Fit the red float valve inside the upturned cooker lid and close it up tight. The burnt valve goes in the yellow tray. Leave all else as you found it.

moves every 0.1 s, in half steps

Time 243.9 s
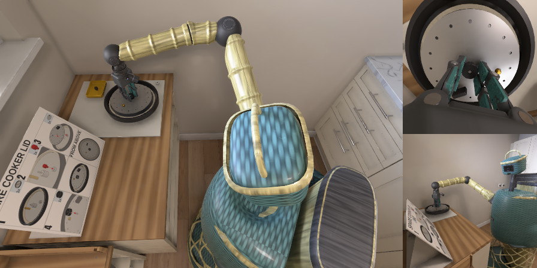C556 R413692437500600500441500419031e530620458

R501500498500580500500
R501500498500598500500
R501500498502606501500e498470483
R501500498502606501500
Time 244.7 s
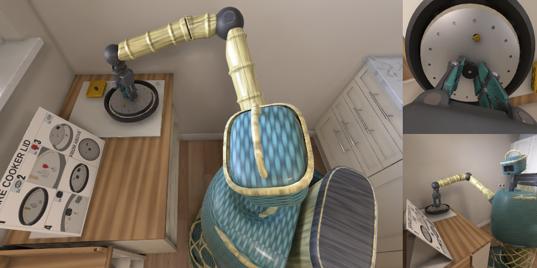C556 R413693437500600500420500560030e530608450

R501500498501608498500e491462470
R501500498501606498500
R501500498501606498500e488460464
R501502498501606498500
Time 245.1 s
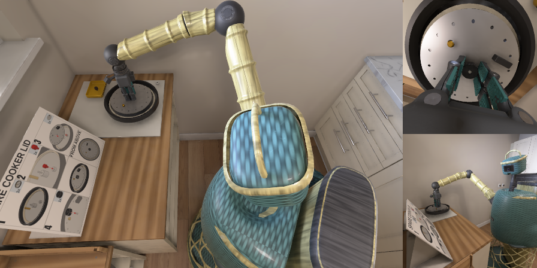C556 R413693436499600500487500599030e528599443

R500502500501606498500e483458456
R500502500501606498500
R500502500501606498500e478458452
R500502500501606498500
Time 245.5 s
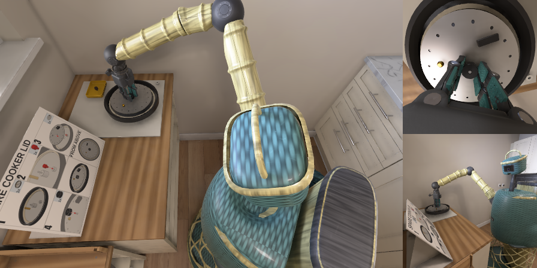C556 R413693436499600500561501579030e525590434

R500502500501608498500e474458443
R500502500501608498500
R500502500501606498500e469462435
R500502500501606498500
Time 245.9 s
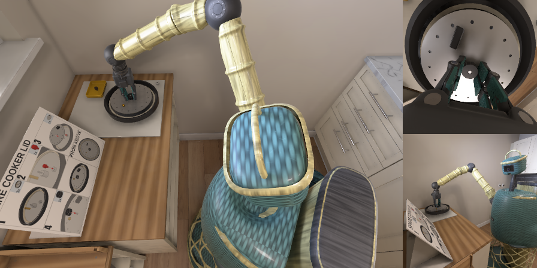C556 R413693436499600500598501521030e520581421

R500502500501606498500e463466430
R500500500502604496500
R500500500502584496500e468478442
R500500500501556498500
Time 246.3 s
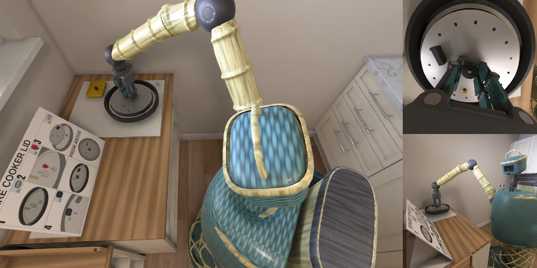C556 R413693436499600500584501446030e513575407

R500500500501528498500
R500500500501510498500
hold
hold
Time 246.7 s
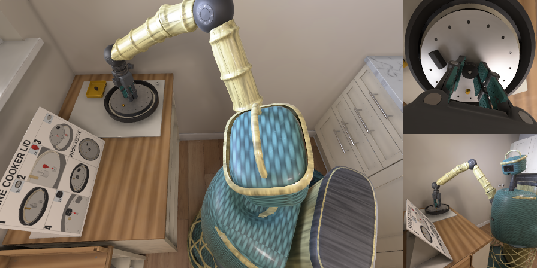C556 R413693436499600500580500439030e512574404

R500500500499496497514
R500500500499490497500
R500500500500470500500
R501500498500446500500
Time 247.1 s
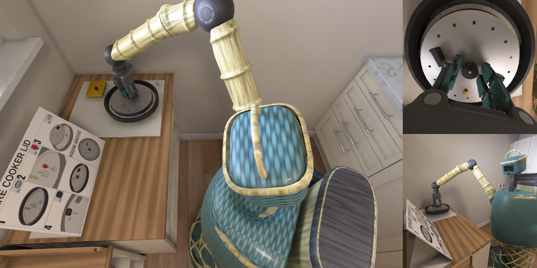C556 R413693436500600500588500453045e512575406

R501500498500420500500e527522556
R498500499500400500500
R500502500498394499500e533536573
R500500500498392499500
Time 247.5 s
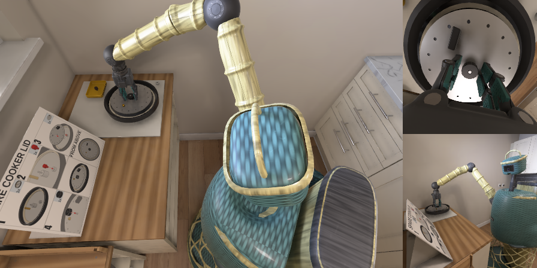C556 R413693436500600500597500524045e519580420

R500500500500394500500e528542565
R501500498500392500500
R501500498500394500500e523544558
R498500499498394499500
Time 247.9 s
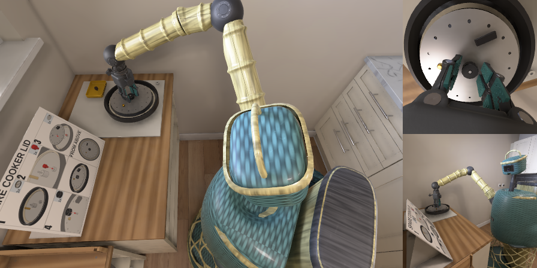C556 R413693436500600501550499586045e524589433

R500500500498392499500
R500500500500392500500e517546548
R501500498500392500500
R501500498498394499500
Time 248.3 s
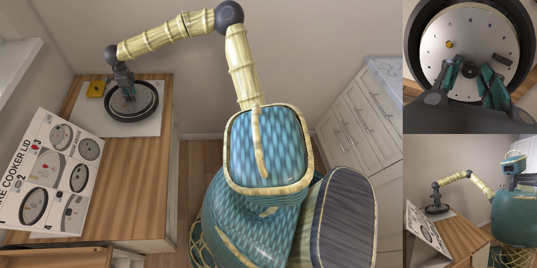C556 R413693436500600501472500596045e527599443

R498500499498394499500e509544537
R498500499497394501500
R500500500499394502500
R501500498500392500500e506536526
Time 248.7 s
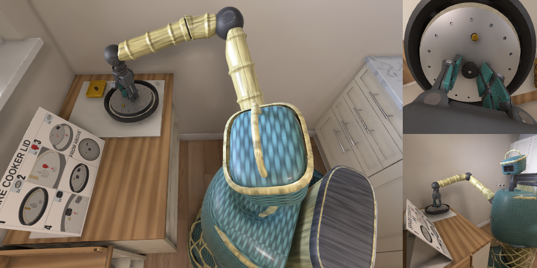C556 R413693437500600500412500547045e529607450

R499498497500392500500
R498502499498392499500e503538524
R500500500500394500500
R501500498500394500500e503534520
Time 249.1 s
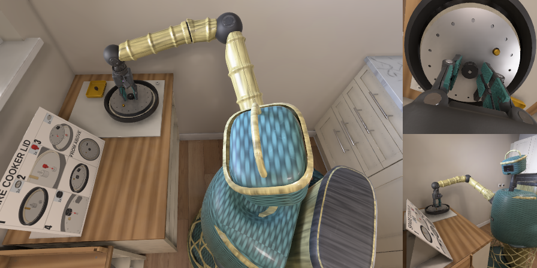C556 R413693437500600500402500479045e530615455

R501498498500394500500
R500500500498396499500
R498500499498422499500e500524513
R499500497500450500460
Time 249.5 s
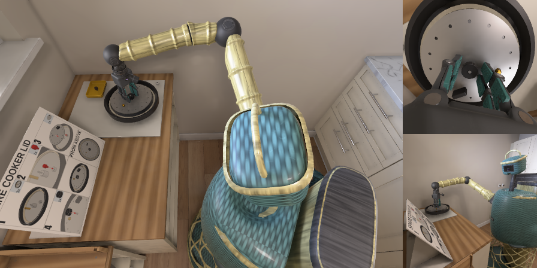C556 R413693437500600500443500418045e530621458

R501500498500478500460
R501500498500502500460
R500500500500530500467
R500500500500556500500
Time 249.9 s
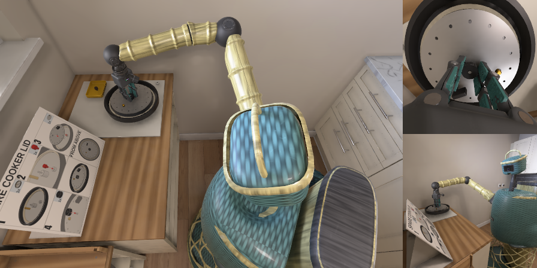C556 R413693436500600500436500423030e530621458

R500500500500582500500e500480488
R500500500502598501500
R500500500502604501500e497474485
R500500500502606501500
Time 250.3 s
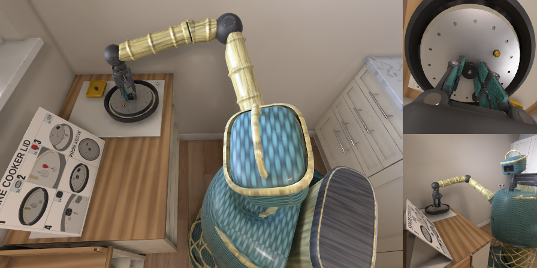C556 R413693436500600500401500485030e530616455

R500500500502606501500e497468480
R500500500503606499500
R500502500503606499500e493464476
R501502498503608499500
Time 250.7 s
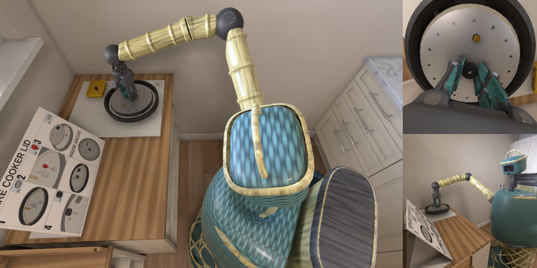C556 R413693436500600500420500560030e530609451

R501502498503610499500e491460470
R501502498501612498500
R501502498501612498500e487458461
R501502498501610498500
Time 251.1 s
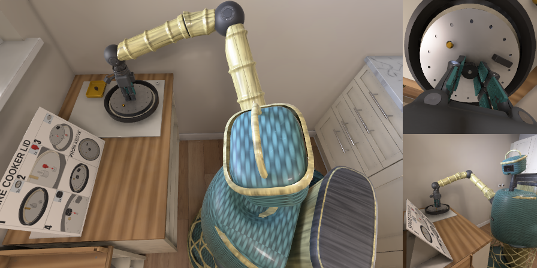C556 R413693436499600500490500600030e528600444

R501502498501612498500e483456456
R501502498501610498500
R501502498501610498500e478456449
R501502498501610498500
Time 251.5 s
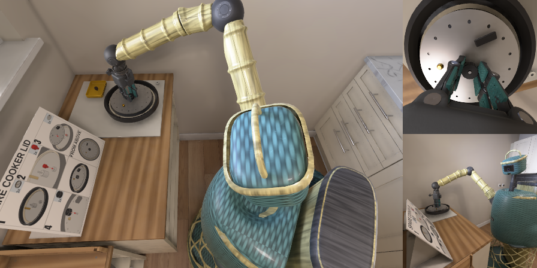C556 R413693436499600500566501575030e525590434

R501502498501612498500e472456439
R501504498501612498500
R501504498501610498500e466460433
R501504498501610498500
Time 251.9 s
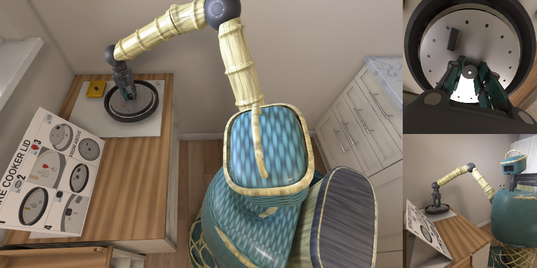C556 R413693436499600500600501501030e519581421

R501504498501596498500e466470436
R501504498501576498500
R501504498501556498500
R501504498501544498500
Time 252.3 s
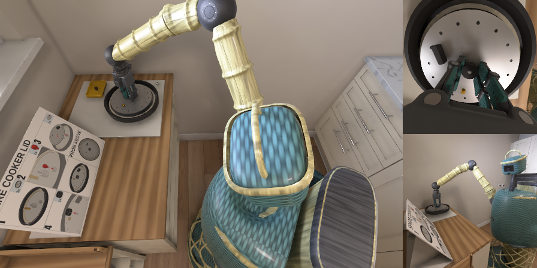C556 R413693436499600500588501452030e514576410

R501504498499534497500
R501504498499524497500e489498487
R501504498501514498500
hold
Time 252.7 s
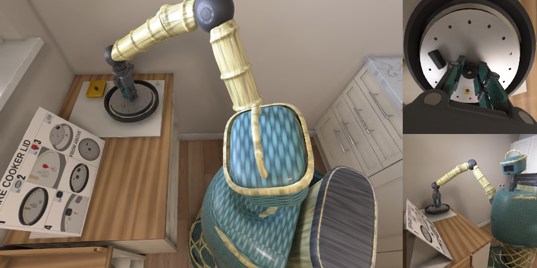C556 R413693436500600500581500441030e512575406

hold
R501502498500504500522
R501496498
R501476498
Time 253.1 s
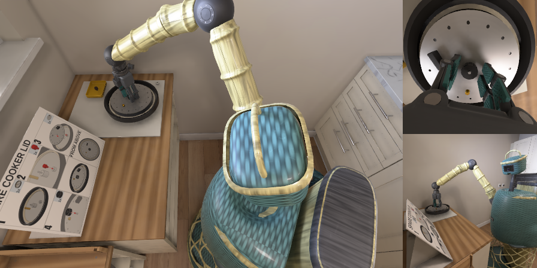C556 R413693436500600500579500439053e512574406

R499448497500500500540
R506418489500500500540e534476484
R518402480500500500540e548468478
R533398465500500500524e561458467
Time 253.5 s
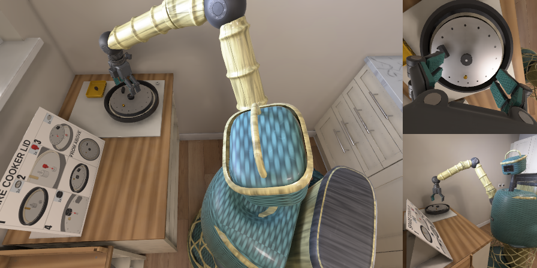C556 R416675433500600500579500439107e519569402

R544408453e565456460
R539430458e555466466
R528454470
R515478485
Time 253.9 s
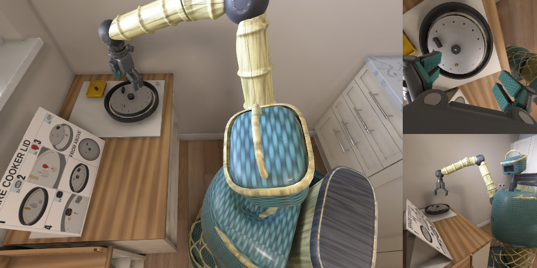C556 R423661426499600500579501439112e531562395

hold
hold
R498502499
hold
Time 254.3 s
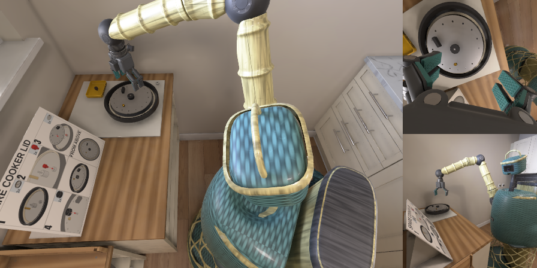C556 R424661425500600500579500439112e532561394

hold
hold
hold
hold
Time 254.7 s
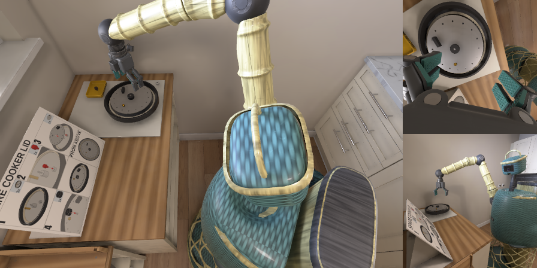C556 R423661425500600500579500439112e532561394

hold
hold
hold
hold
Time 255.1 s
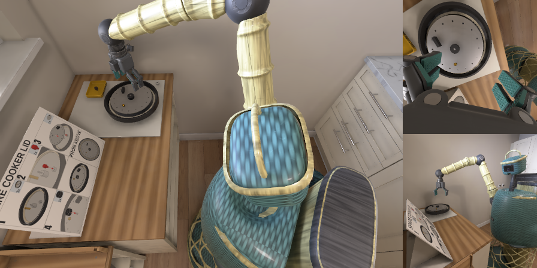C556 R423661425500600500579500439112e532561394

done
